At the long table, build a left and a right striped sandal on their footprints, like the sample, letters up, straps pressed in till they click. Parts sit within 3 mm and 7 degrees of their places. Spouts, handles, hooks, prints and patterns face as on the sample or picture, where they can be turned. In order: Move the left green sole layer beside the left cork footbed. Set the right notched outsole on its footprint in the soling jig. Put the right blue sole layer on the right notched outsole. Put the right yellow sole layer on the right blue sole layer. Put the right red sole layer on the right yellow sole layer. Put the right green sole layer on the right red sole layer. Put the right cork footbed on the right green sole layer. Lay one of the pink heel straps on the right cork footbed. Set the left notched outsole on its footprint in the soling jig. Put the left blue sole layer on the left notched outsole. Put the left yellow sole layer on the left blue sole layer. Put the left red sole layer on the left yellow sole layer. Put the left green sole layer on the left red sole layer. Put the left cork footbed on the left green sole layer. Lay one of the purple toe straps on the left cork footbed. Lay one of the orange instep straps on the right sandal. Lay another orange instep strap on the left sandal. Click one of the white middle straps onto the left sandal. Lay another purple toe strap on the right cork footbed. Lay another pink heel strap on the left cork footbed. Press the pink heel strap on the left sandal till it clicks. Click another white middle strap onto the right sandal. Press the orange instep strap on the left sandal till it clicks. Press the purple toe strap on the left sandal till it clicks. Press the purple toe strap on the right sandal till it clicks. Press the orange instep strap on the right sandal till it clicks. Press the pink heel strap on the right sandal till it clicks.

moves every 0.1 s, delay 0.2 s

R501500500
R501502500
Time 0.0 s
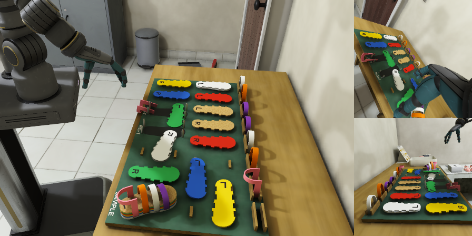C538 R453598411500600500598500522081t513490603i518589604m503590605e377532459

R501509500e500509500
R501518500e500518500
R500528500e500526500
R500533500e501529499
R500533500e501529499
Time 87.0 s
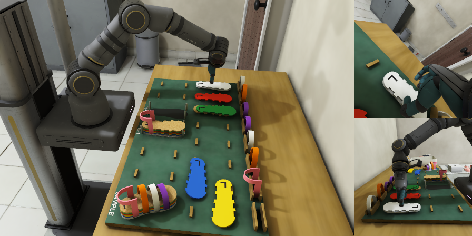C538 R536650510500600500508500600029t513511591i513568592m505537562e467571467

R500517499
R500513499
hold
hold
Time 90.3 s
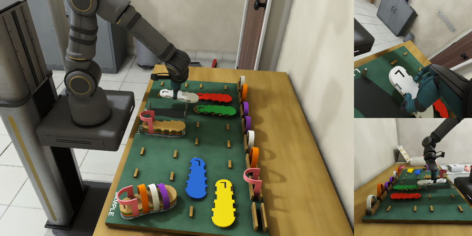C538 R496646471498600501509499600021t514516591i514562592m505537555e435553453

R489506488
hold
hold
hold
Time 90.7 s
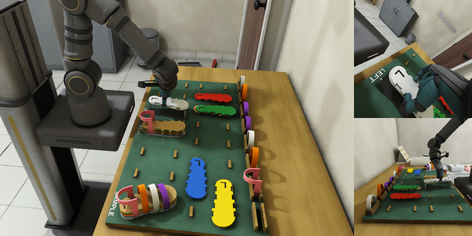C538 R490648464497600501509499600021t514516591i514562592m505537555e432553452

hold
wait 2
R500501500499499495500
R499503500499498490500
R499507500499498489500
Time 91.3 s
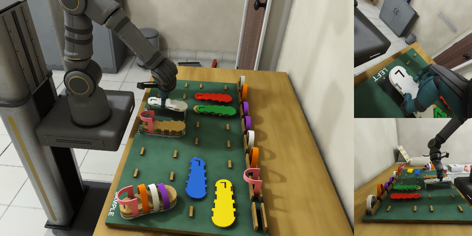C538 R489649464497600501509500600021t514516591i514562592m505537555e433553452

R499512500
R500520500
R501524500t499504499i501494498m500501499
R501523499
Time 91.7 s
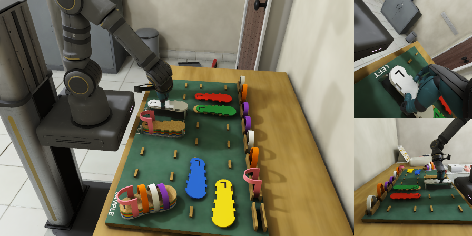C538 R489651464507600500507500600021t514516591i514562592m505537555e430553452

R500518499
hold
R500505500
hold
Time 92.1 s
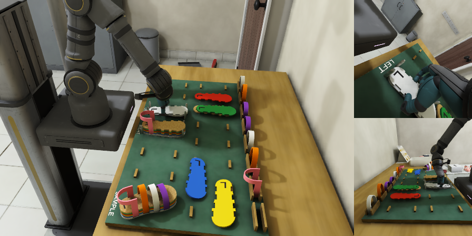C538 R489658464507600500507500600022t513516591i514562592m505538554e436554452

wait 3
Rt500503500i501496499
Rt500501500i500499500
Rt500499500i500501500
Rt500498500i500502500
Rt500497500i500503500
Rt499497500i499503500
Rt498495500i499505500m500499503
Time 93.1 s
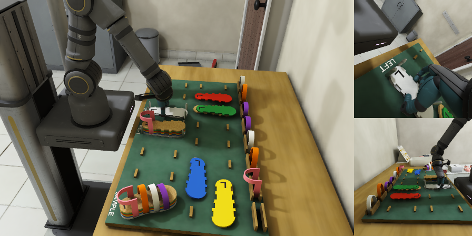C538 R489659464507600500507500600024t513514591i514563592m505538554e437554452

Rt499497500m500500505
Rt500498500m500500505
Rm500500505
Rm500499504
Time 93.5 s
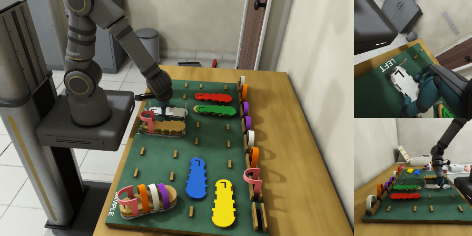C538 R489659464507600500507500600030t512510591i513568592m505537557e437554452

R500497499
R501492499
R502484496500502501500
R504478492501505501500
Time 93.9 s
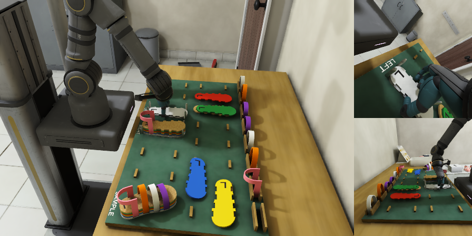C538 R489658464507600500507500600030t512510591i513569592m505536562e437554452

R508477479501512502500
R513480465502520504500
R519487449502529506500
R523493438501536507500
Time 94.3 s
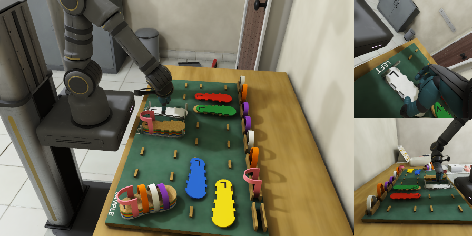C538 R491652461506600500514499599030t512510591i513569592m505536562e433553452

R526497431501540507500
R527498428500542508500
R527499426499543508500
R528500426498543508500
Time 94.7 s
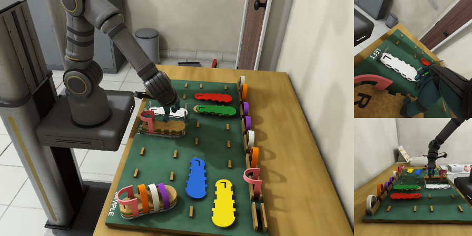C538 R498650440498600501554500584030t512510591i513569592m505536562e437554449

R528500425496543508500
R528500425495543508500e529512491
R528500426494543508500
R528500428494542508500
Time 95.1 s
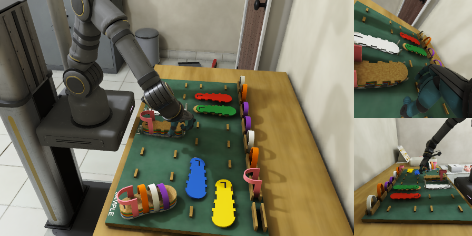C538 R507650417489599502585509552030t512510591i513569592m505536562e445557445

R526501432494540507500
R523502439493535507500
R518504453494527505500
R513505468495518503500
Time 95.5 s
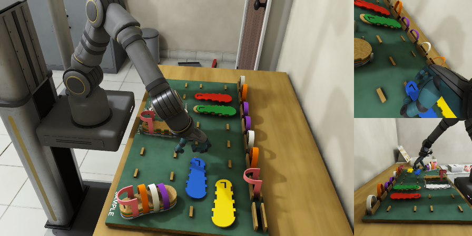C538 R513650398482598503597518515030t512510591i513569592m505536562e453561443

R508504483497510502500
hold
R502501497499502500500
hold
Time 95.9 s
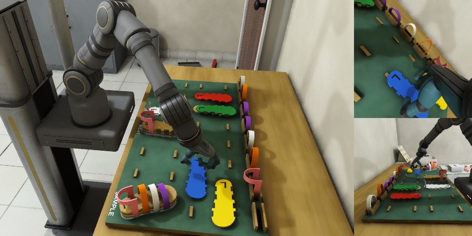C538 R517651388478598502597522495030t512510591i513569592m505536562e459565441

hold
hold
R500504500
R499508500
R499514500
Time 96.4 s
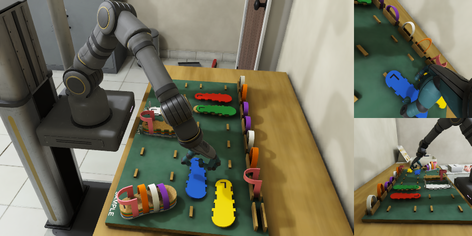C538 R517651387478598502597522494030t512510591i513569592m505536562e460565441

R500518500
R500517500
R500514499
hold
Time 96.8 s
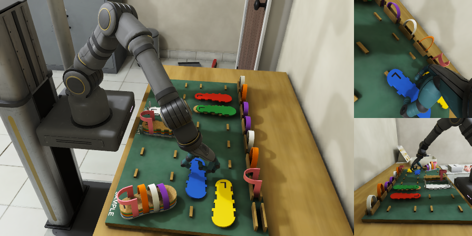C538 R517655387479598502597522494030t512510591i513569592m505536562e461566440

hold
hold
hold
Rt500502500i500497500
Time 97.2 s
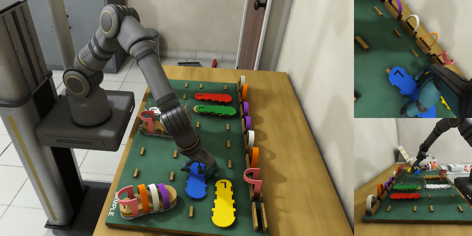C538 R517658387479598502597522494030t512510591i513569592m505536562e462567439

Rt501508500i501492500
Rt502511500i502488500
Rt502512500i501489500
Rt501503500i500500499
Rt500500499i500498498m500500499
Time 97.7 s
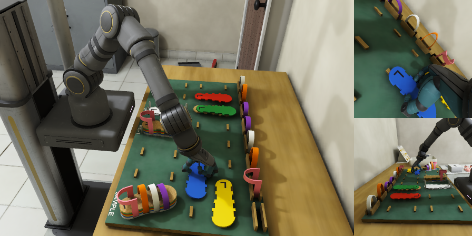C538 R517658387479598502597522494022t513515591i514562592m505536562e462567439

Rt500500498i501497498m500500497
R500498500t500502499i501495499
R500495500t500503499m500500497
R500489500t500504499m500500497
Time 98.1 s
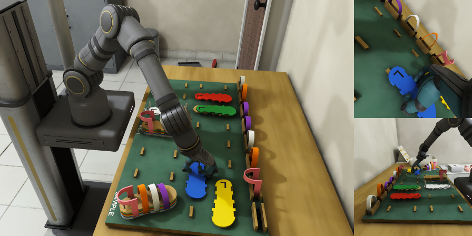C538 R517658387479598502597522494022t513515591i514562591m505536561e462567439

R500482501501500500500i500495499
R500475503501499500500m500500498
R498469506501497500500m500501498
R495465514502492499500
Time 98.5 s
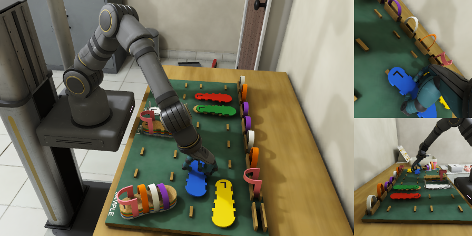C538 R517655387479598502597521494021t513515591i514562592m505536557e460566440

R490465524503486498500
R485473539504478497500
R481482551506471496500
R478491561506465496500
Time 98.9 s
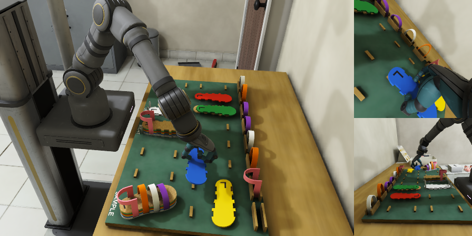C538 R516646391479598502598521501022t513515591i514562592m505537555e456562442

R476496566507462495500
R475498569506460495500
R474499570506459495500
R474499571506459495500
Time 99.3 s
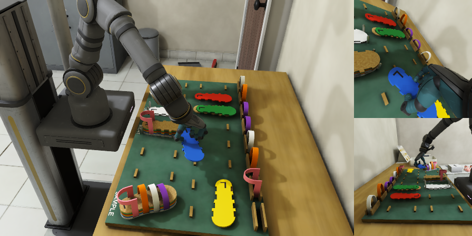C538 R510641407483599501593515533022t513515591i514562592m505537555e445557445

R473500571506459495500
R473500571505459496500
R473501570504459496500
R474502570504459496500
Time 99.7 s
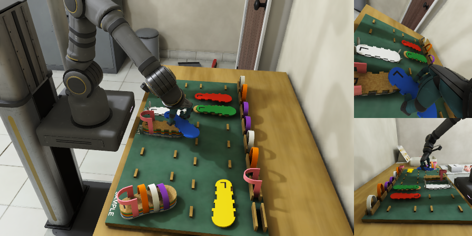C538 R501641432489599501567507574022t513515591i514562592m505537555e435554449

R474504568503460495500
R478512560503465496500
R482519548502471497500
R488522532501481498500
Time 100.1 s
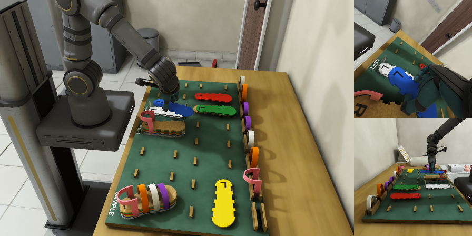C538 R493642453494600500530502595022t513515591i514562592m505537555e430553451

R493521518501489499500
R497514508
hold
hold
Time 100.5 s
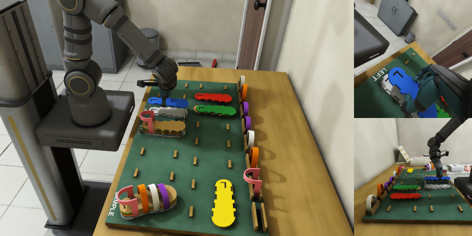C538 R490648463496600500510500600022t513515591i514562592m505537555e433553452

hold
hold
R500500499
hold
R500502499
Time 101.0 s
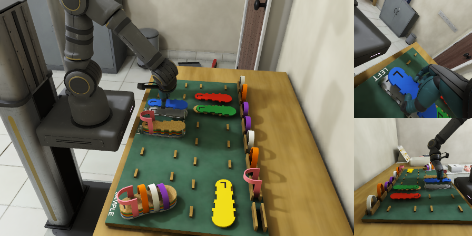C538 R489650464496600500509500600022t513515591i514562592m505537555e433553452

R501507500501500500500
R501513500
R501520500
R501521500
R501518500
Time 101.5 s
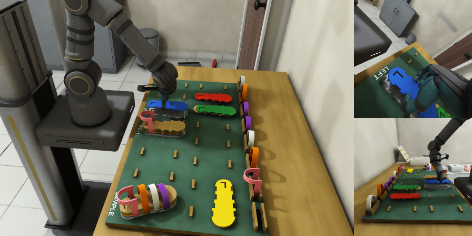C538 R489652464496600501509499600022t513515591i514562592m505537555e435554452

R500512500
R500507499
hold
hold
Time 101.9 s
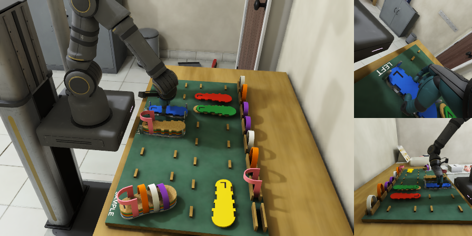C538 R489657464496600501509499600022t513515591i514562592m505537555e440555452

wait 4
R501501500
hold
hold
hold
Rt499502499i500497499
Rt499500500i500499500
Rt500499500i500501500
Rt500498500i500502500
Rt500497500i500503500
Rt499496500i499503500
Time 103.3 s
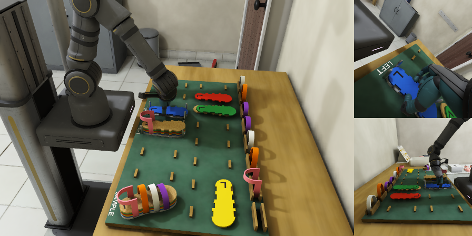C538 R490658464496600501509499600023t513514591i514563592m505537555e441555452

Rt498495501i499506500m500499503
Rt499497500m500499504
Rt501499500m500500505
Rm500500504
